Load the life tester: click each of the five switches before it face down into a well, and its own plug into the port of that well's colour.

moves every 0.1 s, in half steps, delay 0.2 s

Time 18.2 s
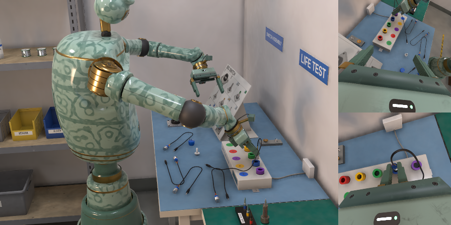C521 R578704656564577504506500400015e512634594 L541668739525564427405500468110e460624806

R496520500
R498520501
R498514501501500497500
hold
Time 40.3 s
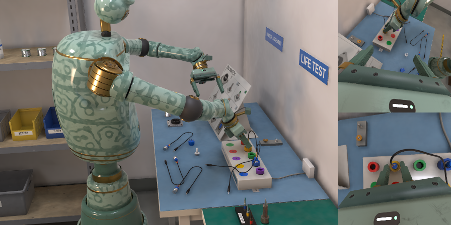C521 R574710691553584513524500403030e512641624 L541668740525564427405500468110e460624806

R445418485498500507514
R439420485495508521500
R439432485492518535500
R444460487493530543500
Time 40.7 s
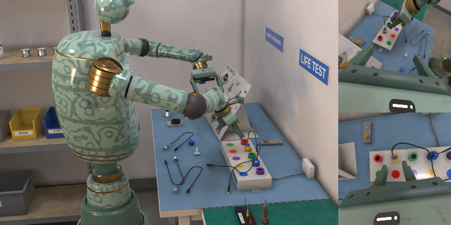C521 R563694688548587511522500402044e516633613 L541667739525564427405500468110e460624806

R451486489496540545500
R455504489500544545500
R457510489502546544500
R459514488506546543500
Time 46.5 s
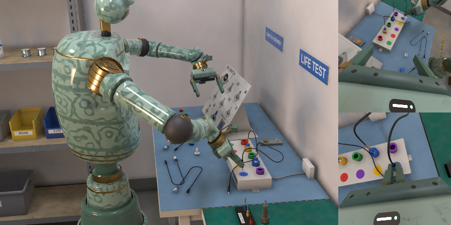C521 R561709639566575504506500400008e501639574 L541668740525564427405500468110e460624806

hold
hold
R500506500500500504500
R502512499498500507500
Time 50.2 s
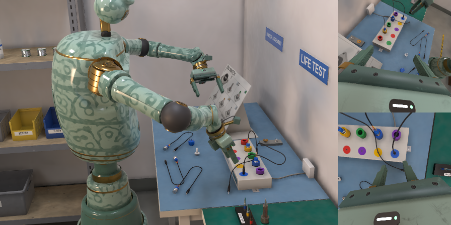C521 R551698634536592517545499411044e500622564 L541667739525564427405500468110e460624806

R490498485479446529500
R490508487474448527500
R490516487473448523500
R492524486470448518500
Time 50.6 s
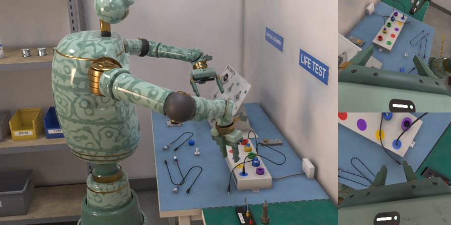C521 R548698631510599511576500435044e505617569 L541668739525564427405500468110e460624806

R492536484470450516500
R490554487471454513500
R494566490473460508500
R495564493482474505500
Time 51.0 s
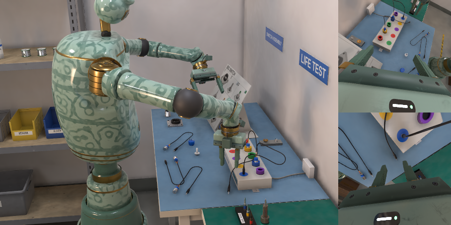C521 R547706628497600491594500467044e510620579 L541668739525564427405500468110e460624806

R499550496492488501500
R499528498497496499500
hold
hold
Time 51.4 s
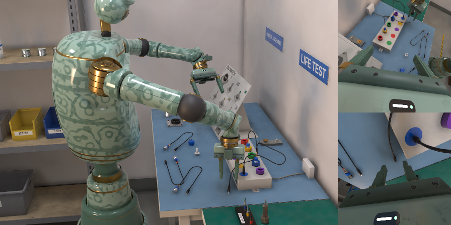C521 R546716627496598482598500479044e512626585 L541668739525564427405500468110e460624806

hold
R499492498492500501500
R500488496486500503500
R500494496486500503500
R500506496488502502500
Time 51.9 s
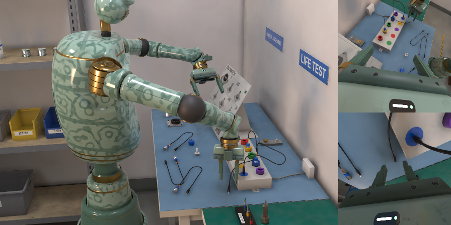C521 R546715627496598479598500480044e513626587 L541668739525564427405500468110e460624806

hold
hold
R500500500
hold
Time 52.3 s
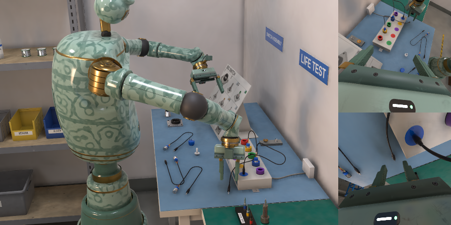C521 R547716626494596472598500479044e514626590 L541668739525564427405500468110e460624806

R500502500498500501475
R500512500
R500524500
R499532498
R499536498
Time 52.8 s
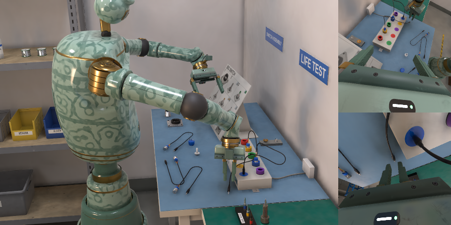C521 R547718626494596471598500479019e514628592 L541668740525564427405500468110e460624806

R500530500
R498520501
R500508500
hold
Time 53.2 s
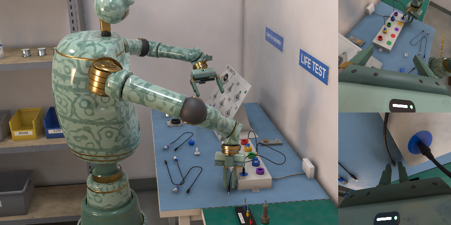C521 R547725626494596472598500479019e513632594 L541668739525564427405500468110e460624806

hold
R498500501500498500481
hold
hold
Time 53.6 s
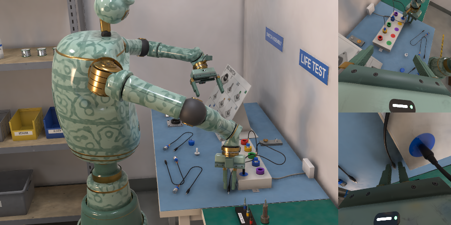C521 R547726626494596472598500479015e513633594 L541668739525564427405500468110e460624806

hold
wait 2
R500474500e503478490
R501448502504504499500e507460480
R503424507511512496500
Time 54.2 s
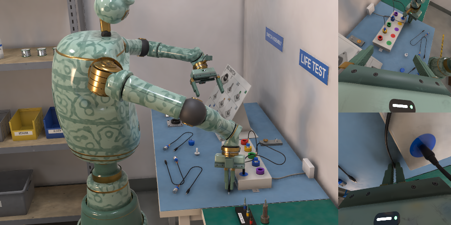C521 R547724626494596472598500480008e513631593 L541668739525564427405500468110e460624806

R501412515519520495500
R505416524531530492500
R506432532538536487500
R509446535540540482500
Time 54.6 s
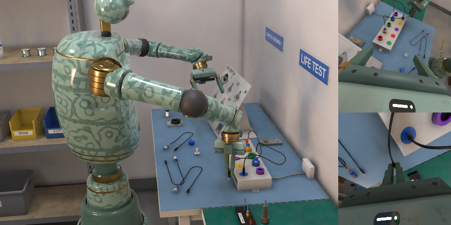C521 R547709628495598482595499470008e513623586 L541668739525564427405500468110e460624806

R509456535539542479500
R510464537539542474500
R510474537537540473500
R510482537533540470500
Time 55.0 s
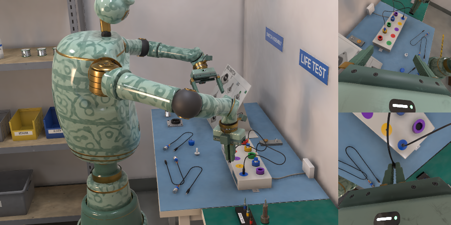C521 R550697637511598514579499439008e507618572 L541668739525564427405500468110e460624806

R510488537532542466500
R512496536529542463500
R514504537525542460500
R518512540523542459500
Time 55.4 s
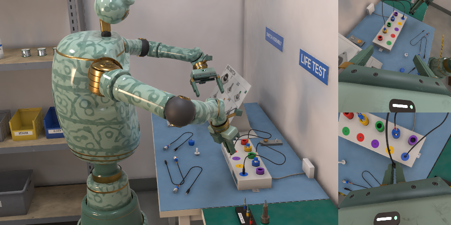C521 R552695645540588527557499418008e502624567 L541668739525564427405500468110e460624806

R521520539520540458500
R526538535515536462500
R530554529509530469500
R526554518505518481500
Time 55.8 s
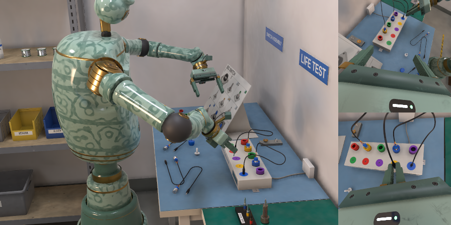C521 R557699653570568523531500405008e500641573 L541668739525564427405500468110e460624806

R518542508
R508524503e503506514
hold
R500502500
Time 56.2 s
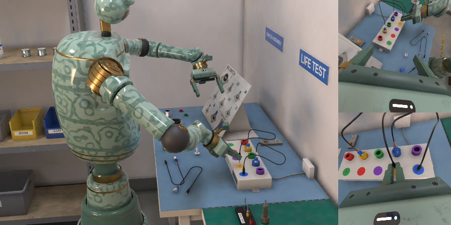C521 R561708656577561519524501403008e499649580 L541667739525564427405500468110e460624806

hold
hold
R499506498499500498500
R497514499500500496500
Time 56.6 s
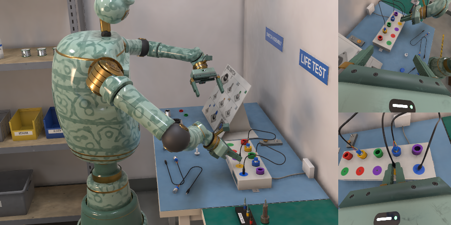C521 R561709656577561519524500403008e499649580 L541668739525564427405500468110e460624806

R498518501
R500514500
R500508500
hold
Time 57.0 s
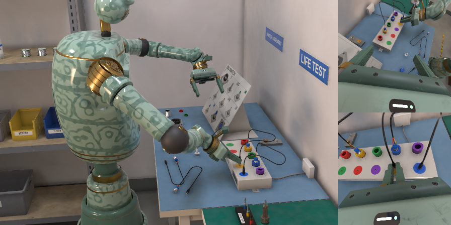C521 R561711656578560519524500403008e498651581 L541668739525564427405500468110e460624806

hold
R499510498
R499518498
R499522498
R499524498
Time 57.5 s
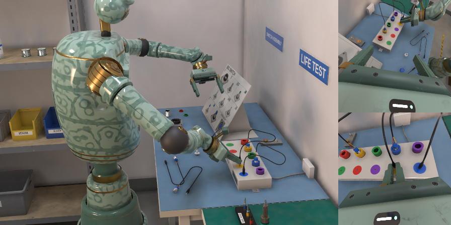C521 R561712656578559519524500403008e497652581 L541668739525564427405500468110e460624806

R499526498
R500524500
hold
hold
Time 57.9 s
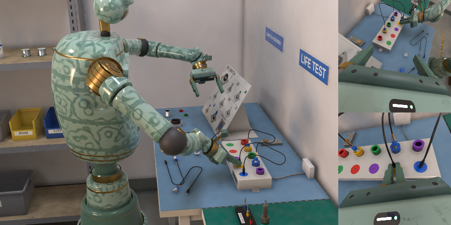C521 R561714656579558519524500403008e497653582 L540667739525564427405500468110e460624806

R499508498
R500500500
R500498500
hold
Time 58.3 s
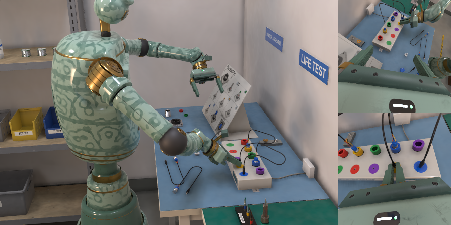C521 R561714656578559519524500403008e497652582 L541668740525564427405500468110e460624806

hold
hold
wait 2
R497498499500500500516
hold
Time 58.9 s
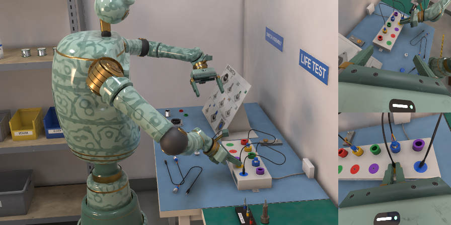C521 R561714656578560519524500403008e497652582 L541667739525564427405500468110e460624806

hold
R500500500
R489490498e502492495
R469474493
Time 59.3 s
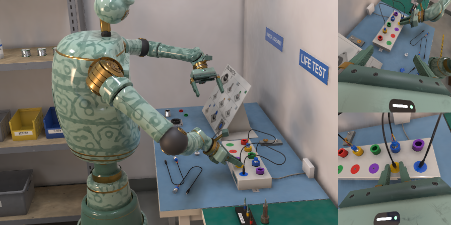C521 R561714656578560519524500403024e497652582 L541668739525564427405500468110e460624806

R447462486497500510500
R431452484493498526500
R428456481488492541520e512448465
R434472480483484551500
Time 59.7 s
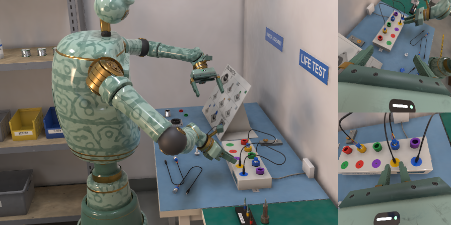C521 R551706653572567518524500403024e496648575 L541668739525564427405500468110e460624806

R438484479481478557500
R437490477479472557500
R437494475478470554500
R439496474475468552500
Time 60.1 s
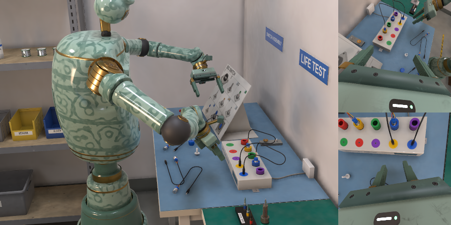C521 R537702648540590516539499408044e500636571 L541668739525564427405500468110e460624806

R439498474472466549500
R439500474467466549500
R439502476466466545500
R439504476463466542500
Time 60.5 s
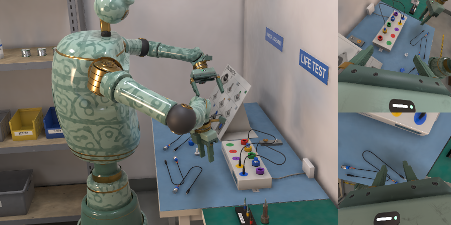C521 R524702643503600501560499420044e505628574 L541668739525564427405500468110e460624806

R439506476460466541500
R441506476457466538500
R442510477455466534500
R442518477454468531500
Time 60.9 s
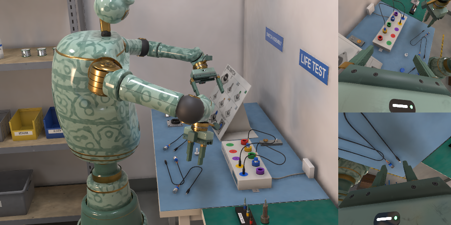C521 R513703638480595476576500435044e511626582 L541668739525564427405500468110e460624806

R445530479453468529500
R447544480456470524500
R458552486464476518500
R476552492479486508500
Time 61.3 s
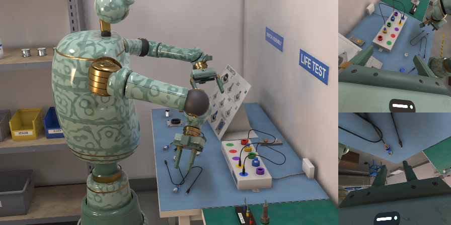C521 R500710633471572437591500458044e516630607 L541668740525564427405500468110e460624806

R490538495493494503500
R497518497498498501500
R500504500
hold
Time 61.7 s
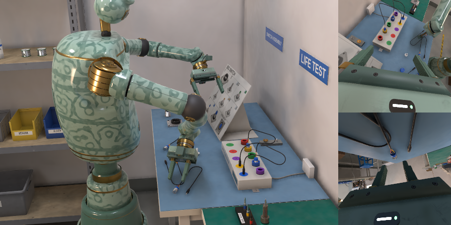C521 R497717632473564428593500464044e514636614 L541668739525564427405500468110e460624806

hold
R501510497500500500490
R502522495
R500530496
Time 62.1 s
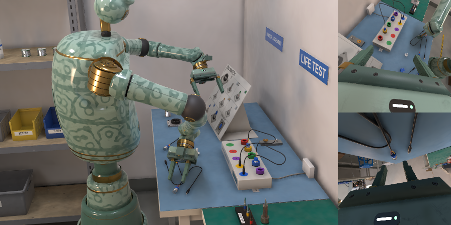C521 R497718632473564428593500464044e514637614 L541668740525564427405500468110e460624806

R501532497
R499528498
R499518498
R500508500
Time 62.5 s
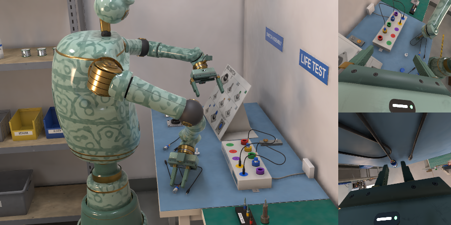C521 R497725631473564428593500464034e512642615 L541668740525564427405500468110e460624806

hold
hold
R500500500502500499466
hold
R498500501500500500500
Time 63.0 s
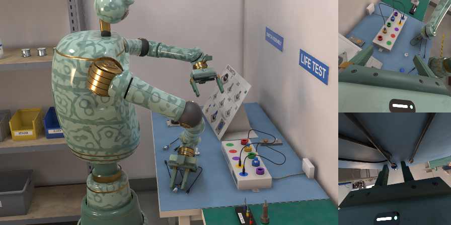C521 R497726631473564428593500465034e511643615 L541668739525564427405500468110e460624806

hold
hold
hold
R501474502
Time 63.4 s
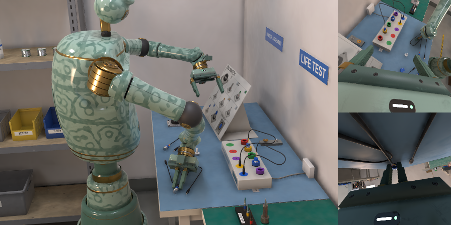C521 R497726631473564428594500465015e511643615 L541668740525564427405500468110e460624806

R504446505504502499500
R521426520513504495500e524442474
R537418535521506492500e523438470
R554424552530510488500
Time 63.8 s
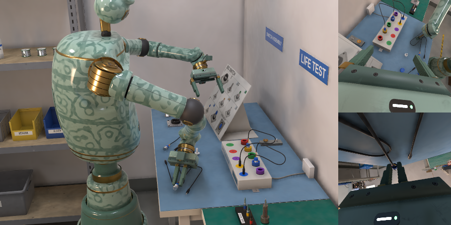C521 R498721632473565429593500464015e513639614 L541668739525564427405500468110e460624806

R562440562535512484500
R569450568540512480500
R570458570540512480500
R573462573541512480500
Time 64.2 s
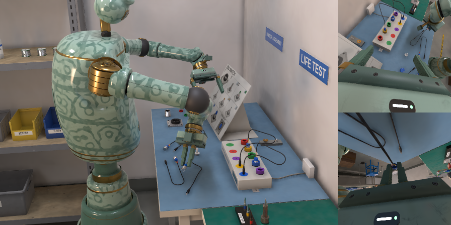C521 R508705642475580446591500458015e517627607 L541668739525564427405500468110e460624806

R573468573541512478500
R574472574540514476500
R574476574541514473500
R576482576540514471500
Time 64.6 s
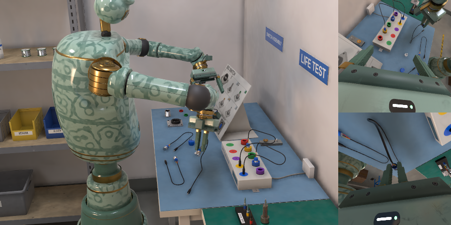C521 R525697659486596477586500449015e517624603 L541668739525564427405500468110e460624806

R576486576540512471500
R576490576540512470500
R577494577538514470500
R578498579537514468500
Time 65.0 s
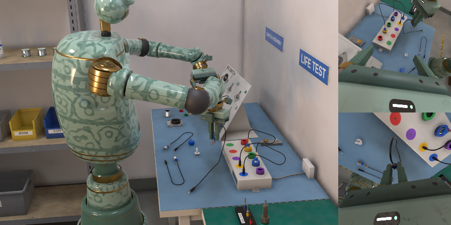C521 R541693675504600506581500441015e516628603 L541668739525564427405500468110e460624806

R578504579537512468500
R577510577536512467500
R575518578535512467500
R571534573530512471500
